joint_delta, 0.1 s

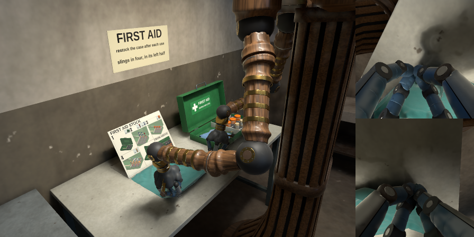R joints 68 32 -137 109 25 -67 -41, 341 42 888, 4 30 -95, -38 89 26, 2, tips 0 -10 180, 7 3 182, -3 12 184, -11 -3 184. L joints -58 -40 56 103 50 -82 -106, 359 405 892, -4 -30 -95, 26 92 -30, 0, tips 0 9 179, 13 -2 179, 2 -10 178, -12 3 177. Torso joints 650. Base. Camera -231 1122 1678, 56 -73 -40, -81 -59 -5

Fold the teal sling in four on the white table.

R508493473492482507524498t500527482i458497471m503455469r545502469 L526491469499487523497500t500477484i467502476m498531477r530496479 B500500500
